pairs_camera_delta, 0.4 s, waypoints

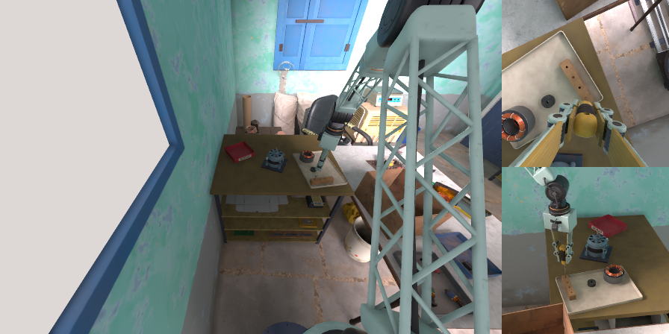R 409 -9 1037, -1 71 70, -51 60 -61, 29. Base. Camera 837, 0 -75 -66

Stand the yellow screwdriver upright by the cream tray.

position x=-1 y=+4 z=+11 rotation rx=-2.6 ry=+0.2 rz=-0.1 grip=-29 | base forward=+0 left=+0 turn_left=+0.0
